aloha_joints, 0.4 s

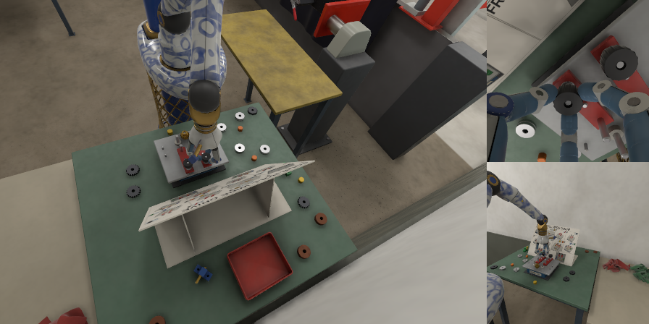R joints -13 36 -27 99 20 50 138, 538 -62 96, 1 -1 -100, -94 -33 0, 24, tips 0 -20 146, 19 9 146, -16 11 146. Torso joints 575. Base. Camera 914 -191 725, -42 31 -85, 42 90 12
[-0.224, 0.628, -0.474, 1.722, 0.353, 0.870, 2.400, 0.17, 0.000, -0.020, 0.146, 0.019, 0.009, 0.146, -0.016, 0.011, 0.146, 0.575, 0.000, 0.000, 0.000]

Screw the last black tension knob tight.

[-0.236, 0.625, -0.486, 1.727, 0.360, 0.870, 2.442, 0.21, 0.000, -0.024, 0.146, 0.020, 0.011, 0.146, -0.019, 0.013, 0.146, 0.575, 0.000, 0.000, 0.000]
